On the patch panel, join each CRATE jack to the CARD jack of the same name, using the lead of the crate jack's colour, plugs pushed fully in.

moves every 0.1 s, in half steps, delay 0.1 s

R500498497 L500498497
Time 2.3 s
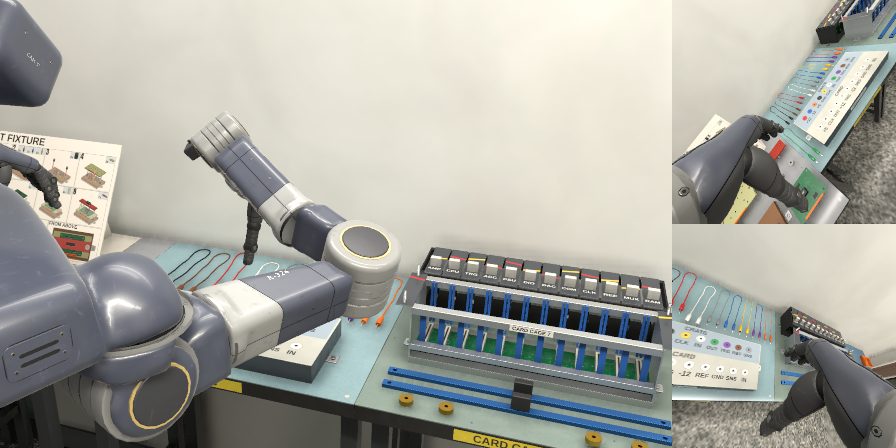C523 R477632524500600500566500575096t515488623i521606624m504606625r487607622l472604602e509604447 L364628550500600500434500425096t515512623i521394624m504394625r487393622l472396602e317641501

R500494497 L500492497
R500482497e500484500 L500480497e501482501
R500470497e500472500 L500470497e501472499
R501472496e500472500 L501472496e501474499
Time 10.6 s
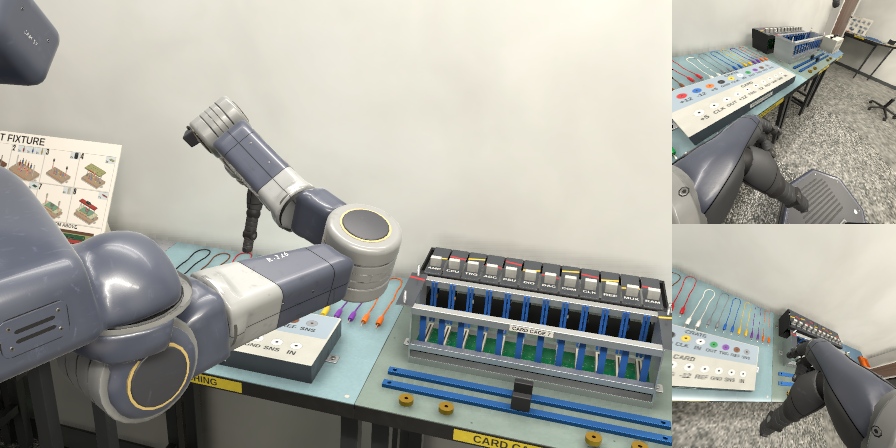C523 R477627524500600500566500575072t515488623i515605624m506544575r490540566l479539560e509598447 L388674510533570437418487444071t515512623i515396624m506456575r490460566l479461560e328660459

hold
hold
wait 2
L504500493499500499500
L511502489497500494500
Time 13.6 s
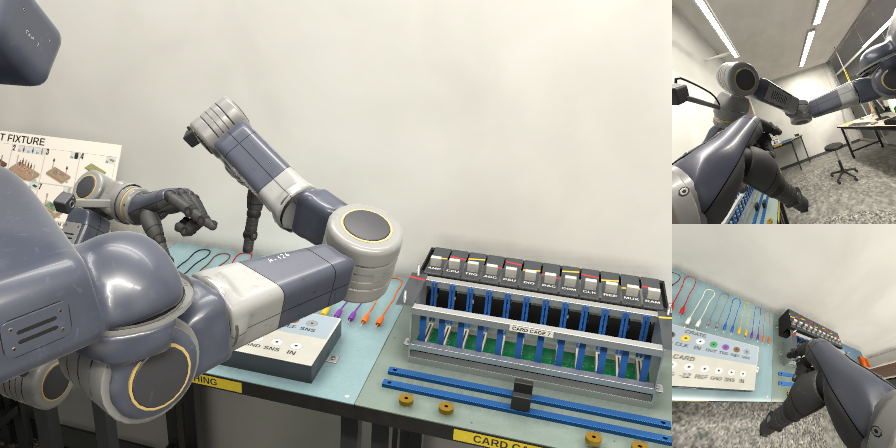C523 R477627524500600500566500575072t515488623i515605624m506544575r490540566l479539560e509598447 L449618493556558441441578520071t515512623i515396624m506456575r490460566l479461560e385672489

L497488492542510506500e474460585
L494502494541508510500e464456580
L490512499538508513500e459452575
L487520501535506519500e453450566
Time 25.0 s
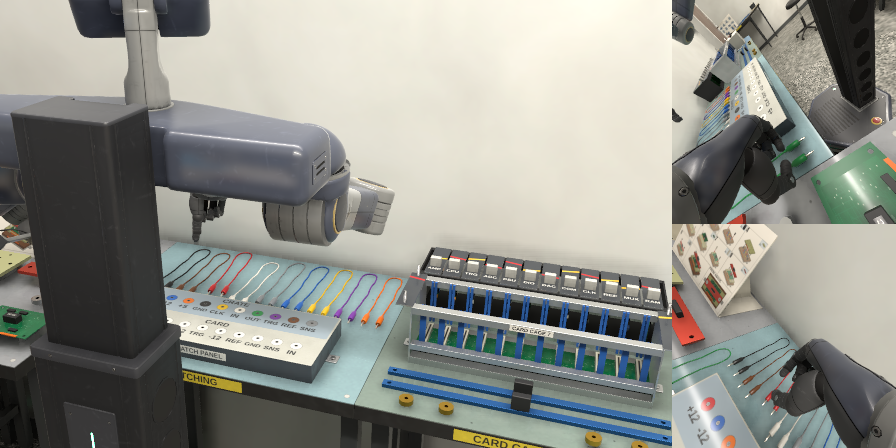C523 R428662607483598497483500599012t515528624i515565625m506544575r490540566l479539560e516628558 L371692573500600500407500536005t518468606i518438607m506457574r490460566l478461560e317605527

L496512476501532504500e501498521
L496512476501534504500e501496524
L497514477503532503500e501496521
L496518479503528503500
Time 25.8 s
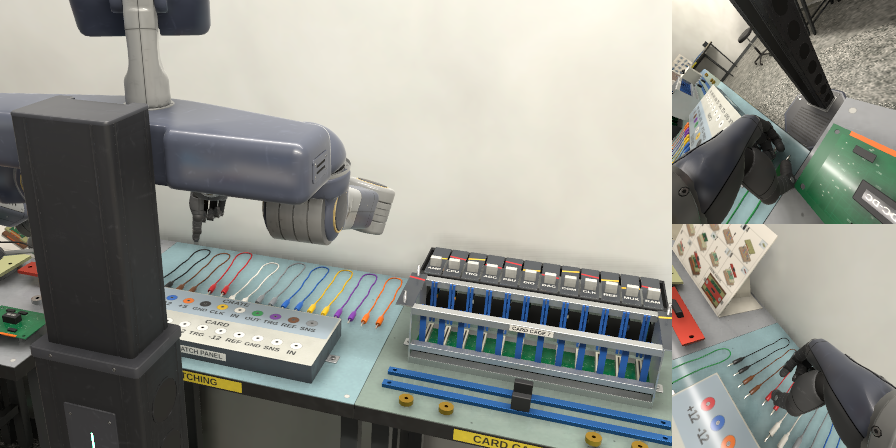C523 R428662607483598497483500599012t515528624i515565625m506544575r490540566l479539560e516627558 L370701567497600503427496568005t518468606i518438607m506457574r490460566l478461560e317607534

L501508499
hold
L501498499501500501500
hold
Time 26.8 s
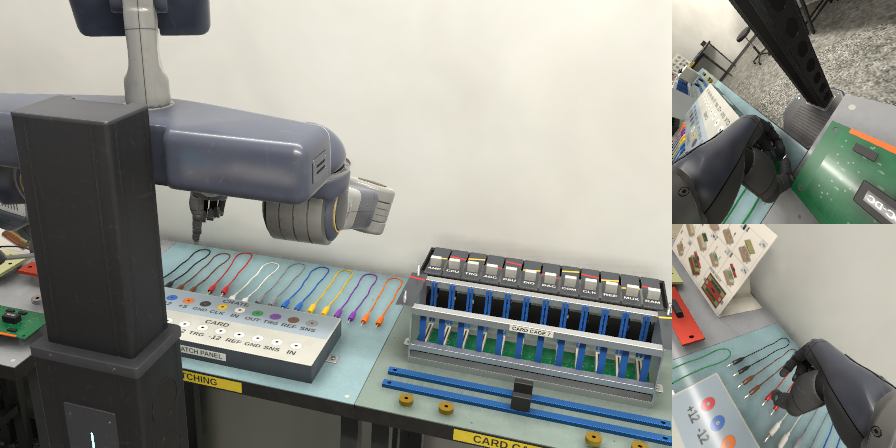C523 R428662607483598497483500599012t515528624i515565625m506544575r490540566l479539560e516627558 L370702567496600504427495568001t518465606i519442608m506457574r490460566l478461560e317608534

Li500505500
Lt500503500
Lt500502500i500501500
L500500497t500499498i500502498m500500499r500500498l501499499
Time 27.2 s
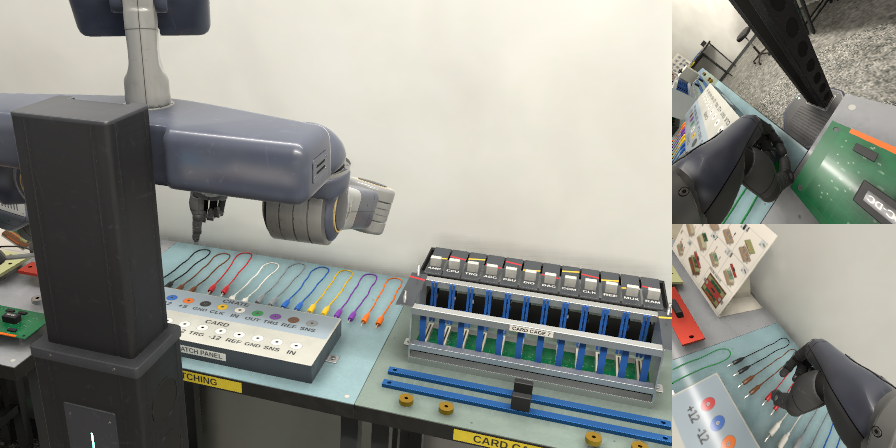C523 R428662607483598497483500599012t515528624i515565625m506544575r490540566l479539560e516627558 L370702567496600504427495568000t518463606i519446608m506457574r490460566l478461560e317608534

L500502497t500495498i501504498m500500497r500500497l501500497
Lt500494498i501504498r500500497l501500497
L501502499t500497499i500502499m500500497r500500497l501500497
Lt500496499i500503499m500500497r500500497l500500497
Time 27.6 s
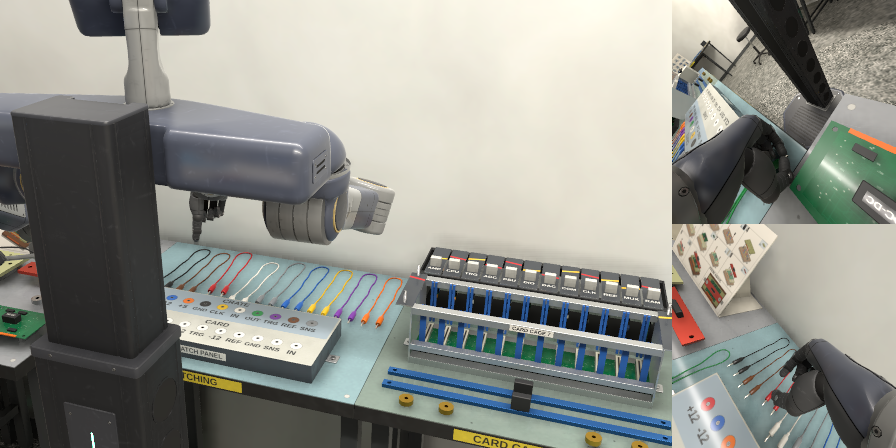C523 R428662607483598497483500599012t515528624i515565625m506544575r490540566l479539560e516627558 L370703566496600504427495568000t518463605i519448607m506457572r490460564l479461557e317609534

Li501504498m500500497r500500497
L501500499t501496498m500500497r500500497l500500498
Lt501495498i501505497m500500497r500500497l501499498
hold
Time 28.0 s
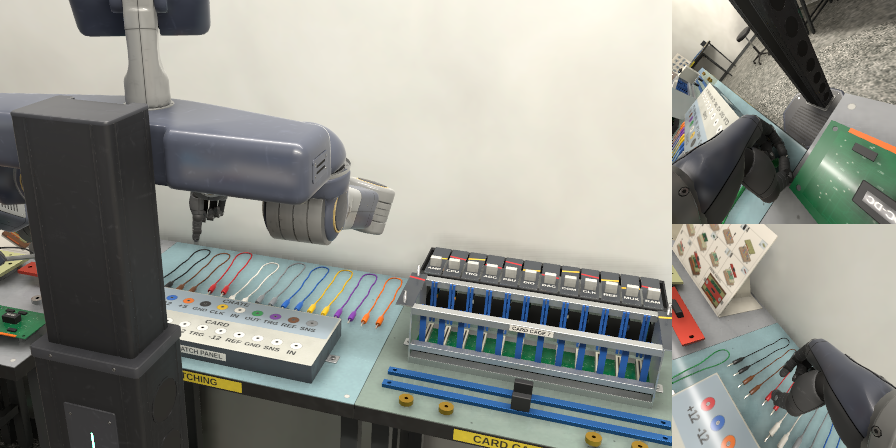C523 R428662607483598497483500599012t515528624i515565625m506544575r490540566l479539560e516627558 L370703567496600504427495568000t518462606i520448607m506457568r490460560l479461554e317609534

Lm500500497r500499498l500499498
hold
hold
L501482499m500499498r499499499l500499499
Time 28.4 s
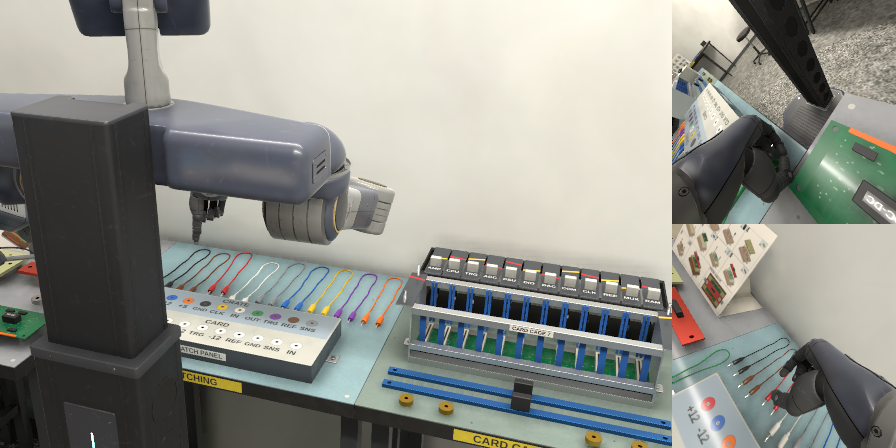C523 R428662607483598497483500599012t515528624i515565625m506544575r490540566l479539560e516627558 L370703567496600503427495568000t518462606i519448607m506457565r491460558l479460552e317609534

L501460499
L503444500
L510438507501504496500m500499499r500498499l500499500
L527446533506510489500e503484523
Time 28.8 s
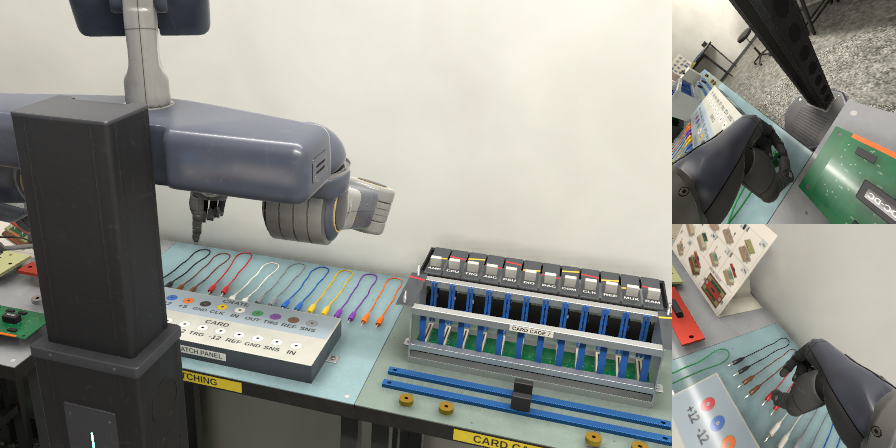C523 R428662607483598497483500599012t515528624i515565625m506544575r490540566l479539560e516627558 L370696567496600504427495568000t518462606i519448607m506456563r490459557l478459551e317605533

L544458561511516480500e506502542
L555466575514520477500
R503500500499500501500 L558470575516520476500
R503500503497500506500 L553474571517518472500e514536545
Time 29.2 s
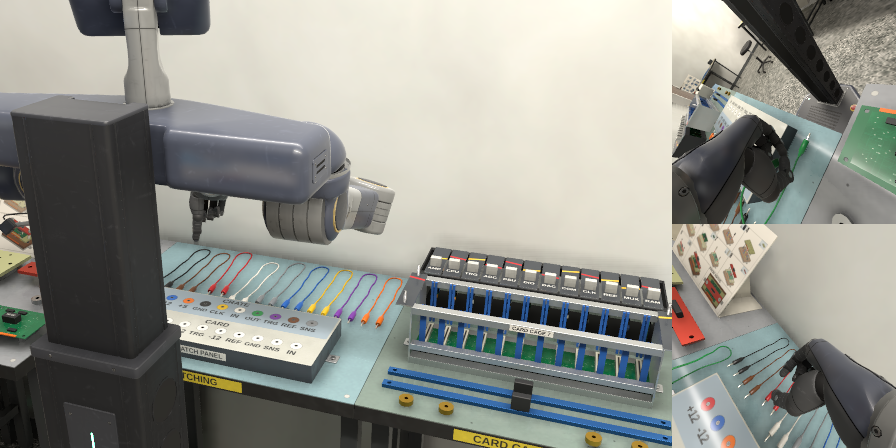C523 R428662607483598497483500599012t515528624i515565625m506544575r490540566l479539560e516627558 L379686579510599510434499575000t518462606i519448607m506455562r490457556l478458551e318605540

R503500508496502513500 L549478567517518472500e515532544
R504502516491502520500 L548482562518516473500e517534540
R506502523489504528500 L546486561520516472500e518538535
R507504527487504532500 L544488561520516472500e521540535
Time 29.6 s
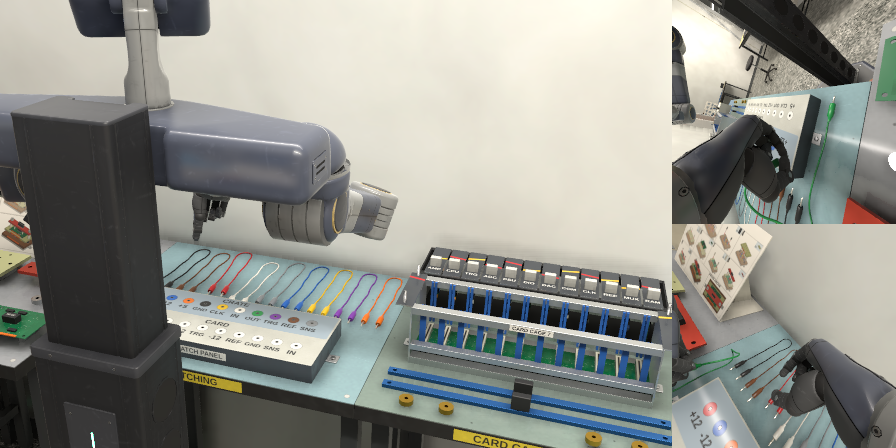C523 R428663610474596493484502599012t515528624i515565625m506544575r490540566l479539560e517630557 L391681595532593519445501584000t518462606i519448607m506455562r490457556l478458551e321612549

R507506527487504532500 L544490561518514470500e525540540
R506504525487506532500 L542492557516514470500e528540540
R504506527487506532500 L541494555516514470500e532542538
R503508528489504534500 L539496551516514470500e535540538
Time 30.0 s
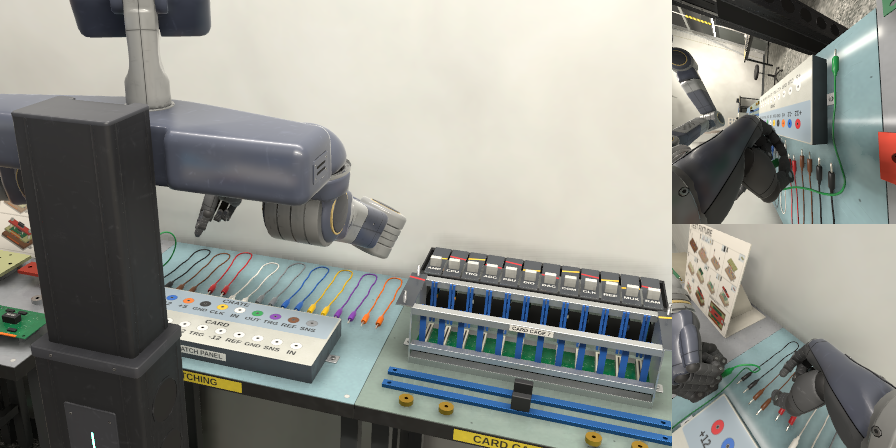C523 R428664615451586485486509599012t515528624i515565625m506544575r490540566l479539560e520637552 L401678609554580526455501589000t518462606i519448607m506455562r490457556l478458551e327621557

R500512525489504534500 L537498548514512472500e537536540
R493518521489504531500 L530498538511510477500e535538530
R483524520490504527500 L520498526507506484500e530536518
R470534510494504517500 L510498510504502493500e517522509
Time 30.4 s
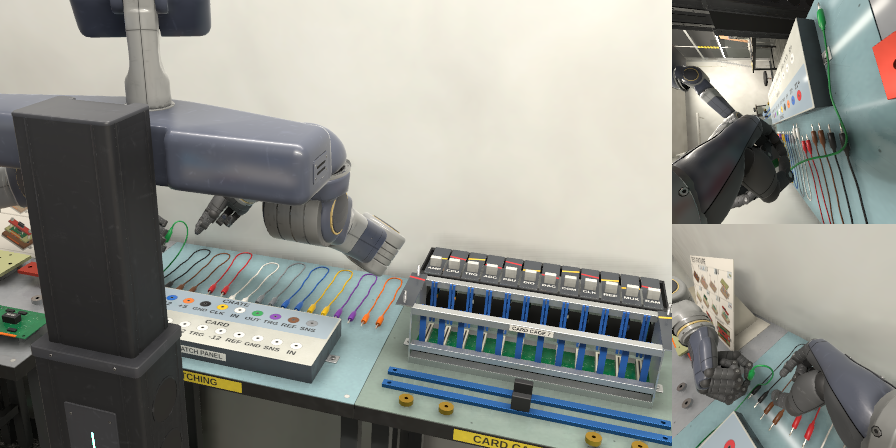C523 R427666622432570480486514598012t515528624i515565625m506544575r490540566l479539560e518643549 L409677619572564527464501593000t518462606i519448607m506455562r490457556l478458551e334629565

R462536498
R459518496
R462498496500500500500
R469486497
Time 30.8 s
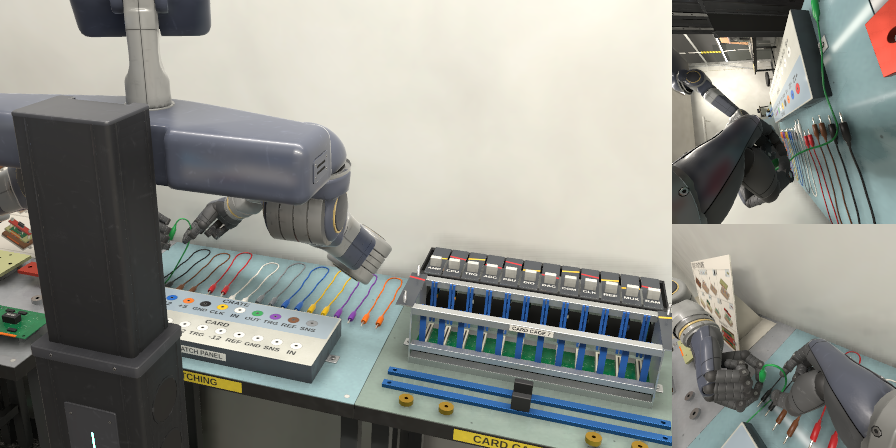C523 R419672623426564479486516598012t515528624i515565625m506544575r490540566l479539560e512646549 L411677621574561527465500594000t518462606i519448607m506455562r490457556l478458551e336632565

R476484496
R486490497
R496494496
hold
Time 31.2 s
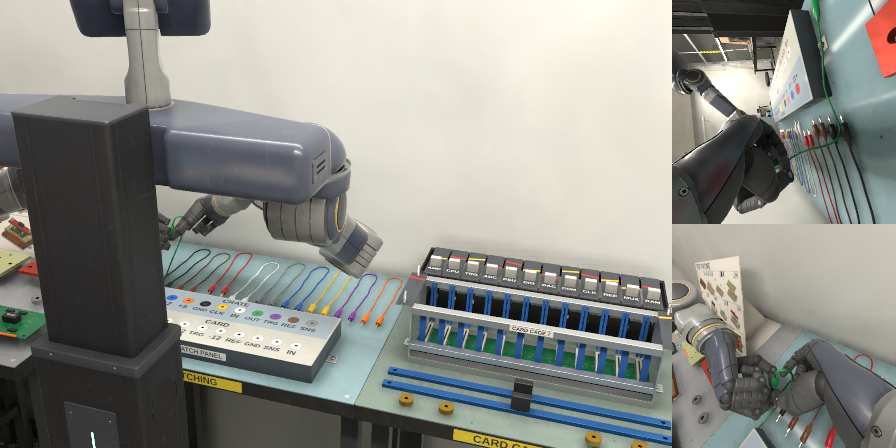C523 R413670623426564479486516598012t515528624i515565625m506544575r490540566l479539560e509645551 L411677621574562527465500594000t518462606i519448607m506455562r490457556l478458551e336632565

hold
hold
hold
hold
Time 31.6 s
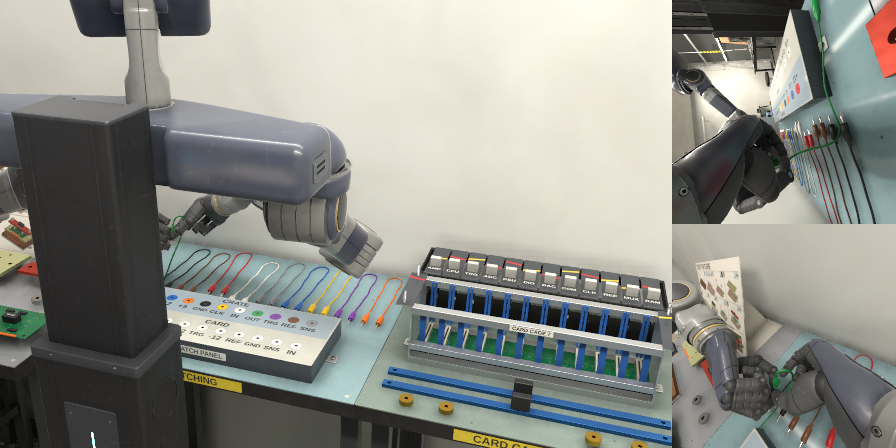C523 R413670623426564479486516598012t515528624i515565625m506544575r490540566l479539560e509645551 L411677621574562527465500594000t518462606i519448607m506455562r490457556l478458551e336632565

R496496496
R492494494
hold
hold
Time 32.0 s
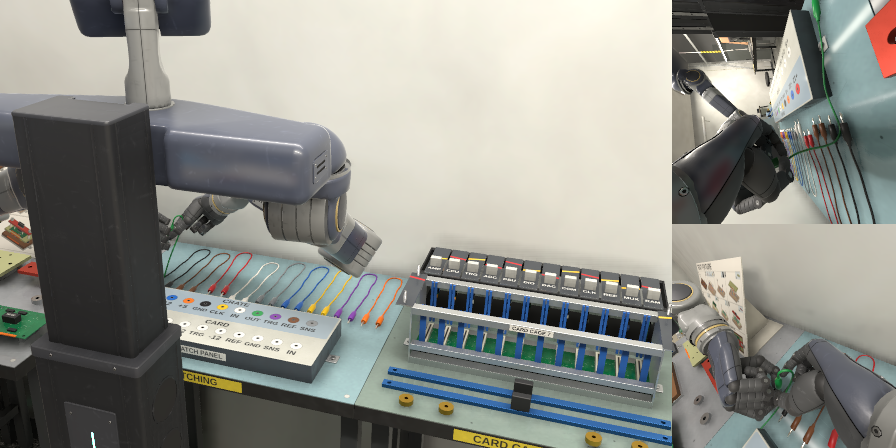C523 R412669622426564479486516598011t514528624i515565625m506544575r490540566l479539560e509645551 L411677621574562527465500594000t518462606i519448607m506455562r490457556l478458551e336632565

hold
Rt502499500
hold
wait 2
R499498496t501504500i500495500
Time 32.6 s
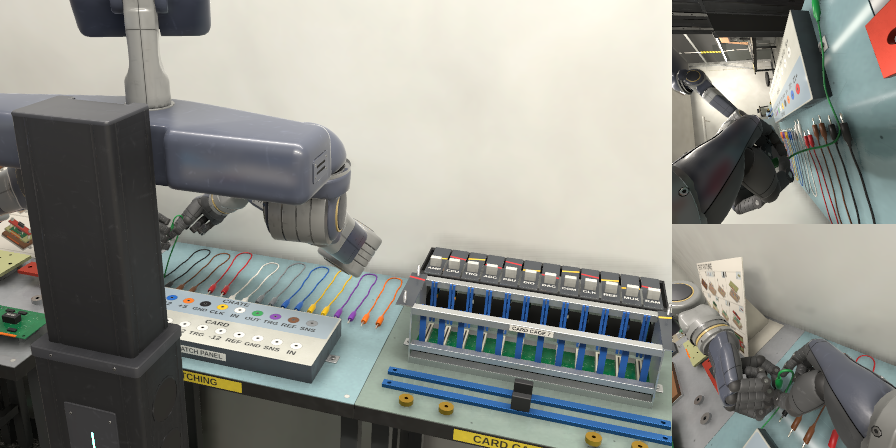C523 R412669622426564479486516598011t514528624i515565625m506544575r490540566l479539560e509644551 L411677621574561527465500594000t518462606i519448607m506455562r490457556l478458551e336632565

hold
Ri500495500
Rt501503500i501496500
R501498496t500503500
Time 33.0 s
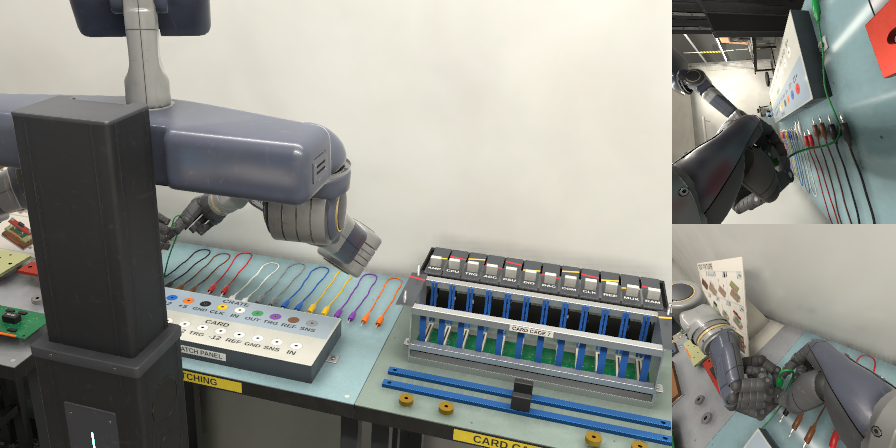C523 R412669622426564479486516598005t514532624i516560625m506544575r490540566l479539560e509644551 L411677621574561527465500594000t518462606i519448607m506455562r490457556l478458551e336632565

Ri500498500
Rt501501500i500496499
Rt502511497i502487496m500500498r500500498l500500498
Rt503520493i504478491m500500497r500500497
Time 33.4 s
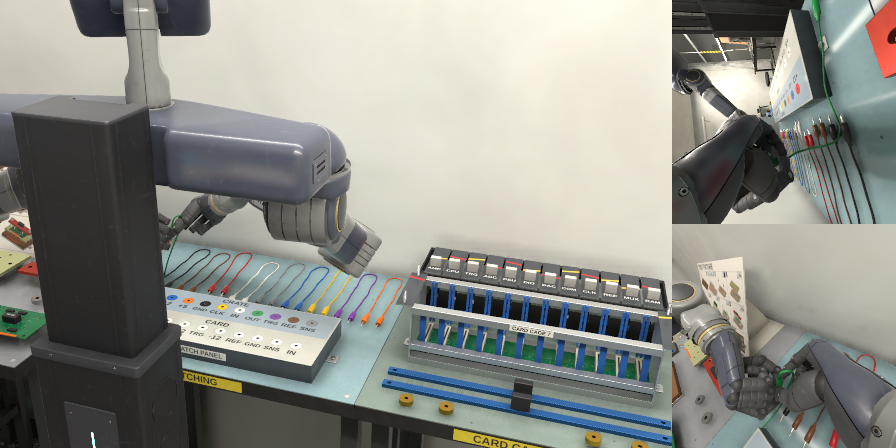C523 R412669622426564479486516598002t514534624i516558626m506544575r490540566l479539560e509645551 L411677621574562527465500594000t518462606i519448607m506455562r490457556l478458551e336632565

Rt503523491i504476489m500500497l501500497
Rt503521492i504478490m500500497r500500497
Rt503519493i503481492m500500497r500500497l501501497
Rt502516494i502483493m500500497
